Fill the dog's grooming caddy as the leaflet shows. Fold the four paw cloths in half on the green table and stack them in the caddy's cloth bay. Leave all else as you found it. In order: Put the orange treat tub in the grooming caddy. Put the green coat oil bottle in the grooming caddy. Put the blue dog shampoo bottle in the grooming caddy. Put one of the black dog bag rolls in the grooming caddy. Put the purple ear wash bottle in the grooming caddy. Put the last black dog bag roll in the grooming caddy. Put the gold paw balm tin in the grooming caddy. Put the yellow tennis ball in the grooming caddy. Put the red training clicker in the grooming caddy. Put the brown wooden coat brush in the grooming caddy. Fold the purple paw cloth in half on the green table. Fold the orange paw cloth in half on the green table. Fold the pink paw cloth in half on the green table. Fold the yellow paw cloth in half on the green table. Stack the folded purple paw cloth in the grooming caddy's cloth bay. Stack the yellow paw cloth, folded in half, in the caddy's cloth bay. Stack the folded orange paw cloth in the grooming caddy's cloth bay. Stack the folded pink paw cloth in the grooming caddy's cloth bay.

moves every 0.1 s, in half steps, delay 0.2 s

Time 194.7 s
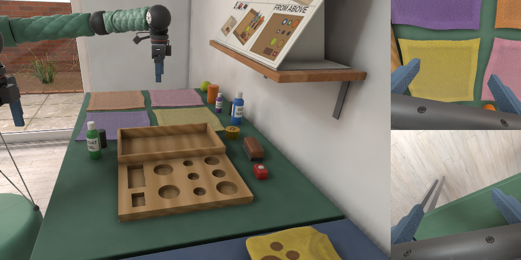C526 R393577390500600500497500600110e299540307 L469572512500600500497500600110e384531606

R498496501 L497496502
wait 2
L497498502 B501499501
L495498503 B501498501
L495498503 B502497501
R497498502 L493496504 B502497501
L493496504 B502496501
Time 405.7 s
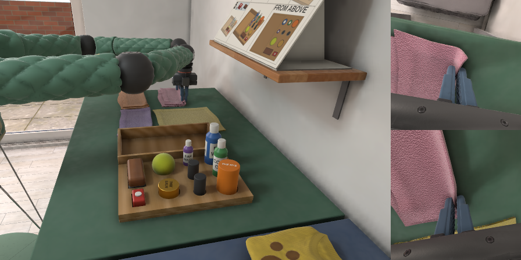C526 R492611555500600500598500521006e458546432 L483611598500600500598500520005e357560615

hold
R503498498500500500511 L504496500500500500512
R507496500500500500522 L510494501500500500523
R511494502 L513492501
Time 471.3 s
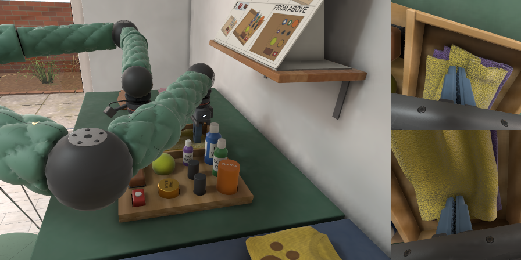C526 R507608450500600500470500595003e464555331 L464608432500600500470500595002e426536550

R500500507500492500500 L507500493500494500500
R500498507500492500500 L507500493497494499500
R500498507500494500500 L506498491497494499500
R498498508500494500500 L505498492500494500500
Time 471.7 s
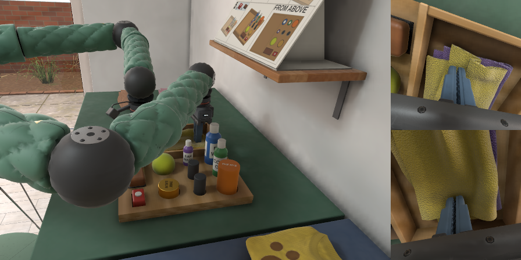C526 R507608451500600500465500594003e464555332 L466608430500600500466500594002e426537549

R498500508500494500500 L505500492500494500500
R500498507500494500500 L506500494500494500500
L505498497
R499498506 L502498499499498498500
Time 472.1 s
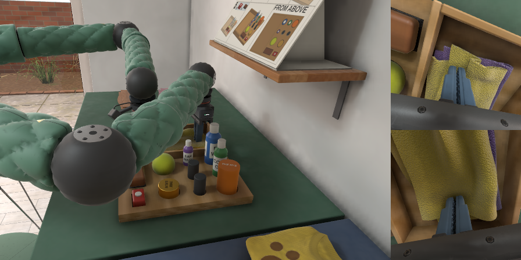C526 R508608452500600500461500592003e464555333 L467608428500600500462500592002e427537547

hold
hold
L498498501500500500500
hold
hold
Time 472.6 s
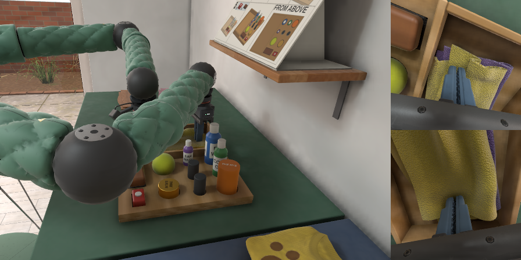C526 R508608452500600500461500592003e465555334 L468608428500600500461500592002e427537546

L497500502
R496498500 L495500503500502500500
R496500498500502500500 L493498504500504500500
R496498498500506500500 L491498508500504500500
R495498496500508500500 L488498510500506500500
R494498494500508500500 L487500513500508500500
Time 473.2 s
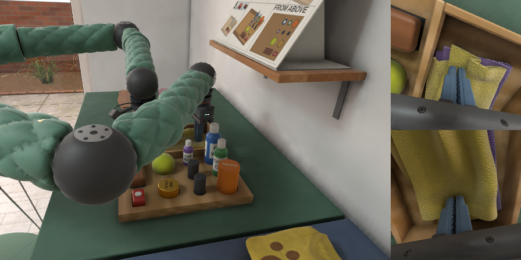C526 R508608452500600500462500593003e464555333 L467608429500600500463500593002e427537547

R494500494500508500500 L486500511500508500500
R494498494500508500500 L486498511500508500500
R494498494500508500500 L486498511500508500500
R494500494500506500500 L486500511500508500500
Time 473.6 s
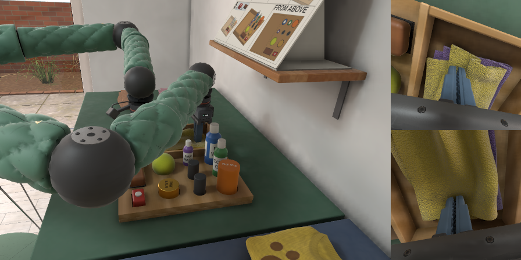C526 R507608450500600500468500595003e464555332 L465608431500600500468500595002e426537550

R494500494500506500500 L488500510500506500500
R495498496500506500500 L488500510500506500500
R495498496 L491498508
R496500498497502499500 L494498506
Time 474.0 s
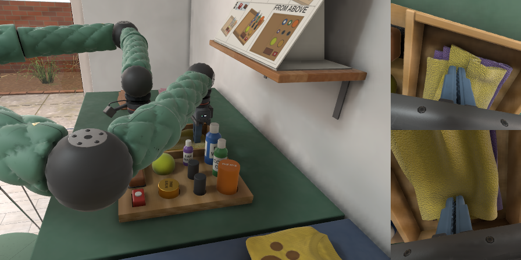C526 R507608449500600501472499596003e463555330 L463608432500600500472500596002e425537551

L495500503500502500500
R498500501500502500500 L497500502
hold
R497498499500500500500
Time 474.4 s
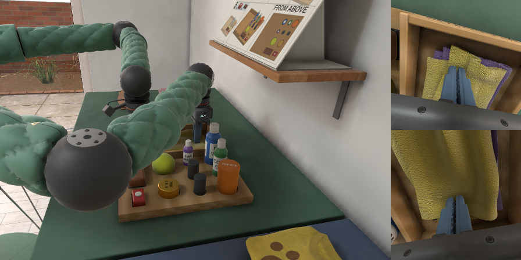C526 R507608449500600500474500596003e463555330 L462608433501600500474500597002e425537552

L497498502
R497498502 L497492502
R498496504 L497484502500500500510
R496490505 L498476504
R496484505 L497472507500498500525
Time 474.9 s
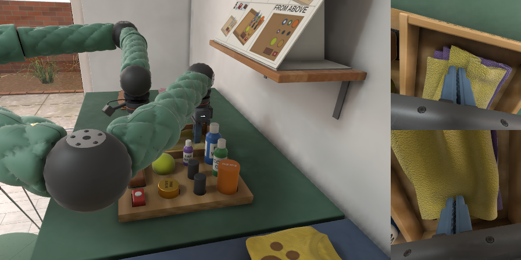C526 R507608449500600500474500596003e463555330 L462608433500600500474500597002e425537552

R495480508 L495478510500494500500
R495476508500500500497 L492486514499488503522
R495474510 L492492521499484503500
R496474509500500500506 L492496524500482500517
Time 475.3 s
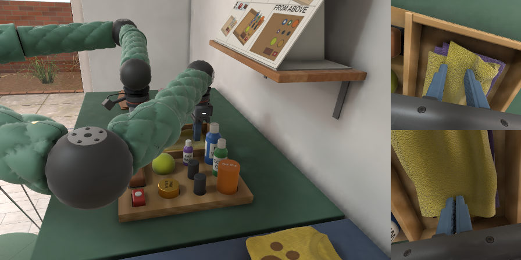C526 R506605450500600500473500596003e464554331 L462603435500600500471500596038e423535554

R495478508 L492498524500482500500
R496482505 L493498519500484500500
R496486505 L495498515500488500500
R498490504 L496498509500494500500
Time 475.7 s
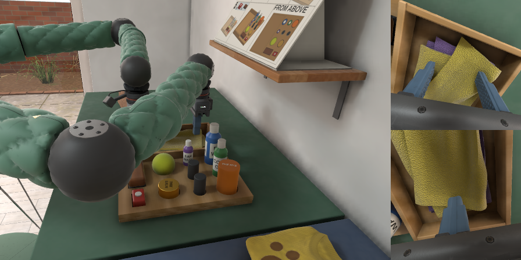C526 R506601451500600500473500596000e464552332 L461603439499600500461500592066e422535558

L498504504
L498512501
L497516499e504512495
L497516502
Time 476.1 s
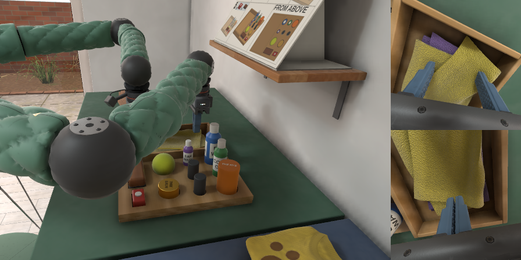C526 R506600452500600500473500596002e464551332 L461604441499600500456500590066e421536559

L497512502
L498510501
L497506499
hold
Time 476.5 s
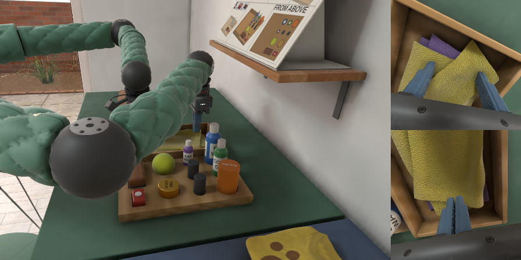C526 R506600452500600500473500596002e464551333 L460607441499600500456500590066e421537559

L498500501
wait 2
L498496501
L498490501
L498484501
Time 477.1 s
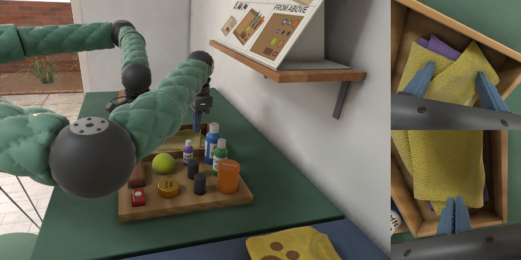C526 R506600452500600500473500596002e464552333 L461608441499600500456500590066e421537559

L498476501
L496466500
L494460502499502498500
L490466504500506500500
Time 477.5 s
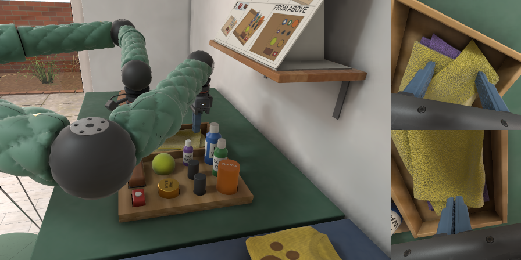C526 R506600452500600500473500596002e464552333 L461606441499600500456500590066e421536559

L487478506500512500503
L486488504500514500500
L486490504499514498505
L486492504499514498500
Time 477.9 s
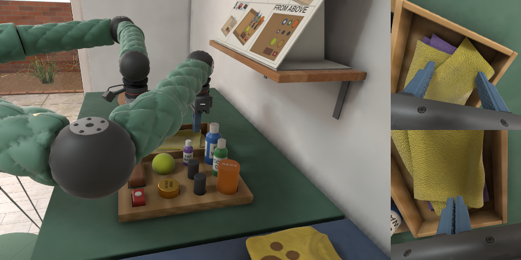C526 R506600452500600500473500596002e464552333 L459599441499600500461500592066e420533561

L485494507502514499500e498500504
L487494506502512499500e498498504
L489494505500510500500
L492496503500506500500
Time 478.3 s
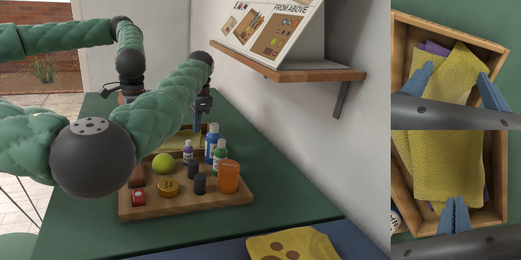C526 R506600452500600500473500596002e464552333 L457598442500600500469500595071e419532562

L494498502500504500500
hold
hold
L498496501
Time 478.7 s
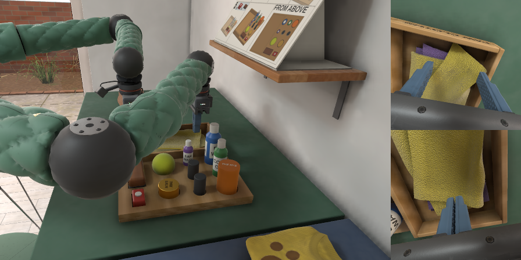C526 R506600452500600500473500596002e464552333 L455598442500600500475500597071e418531562

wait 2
L494498502
L491500501500500500497
L488502500
L487502499
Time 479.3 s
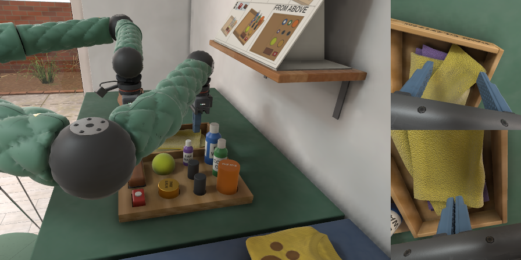C526 R506600452500600500473500596002e464552333 L455598443500600500475500597071e418531562

L486500500
L486500500
L487502501
L488506500
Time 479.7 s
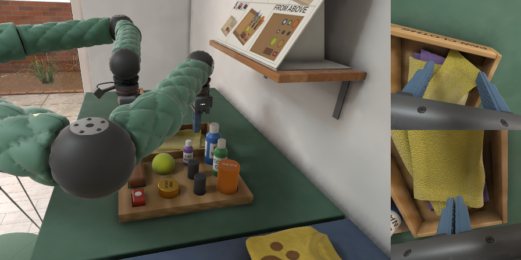C526 R506600452500600500473500596002e464552333 L452599442500600500475500597068e418532563

L490506499500500500497
L492506498
L493506500
L491508501
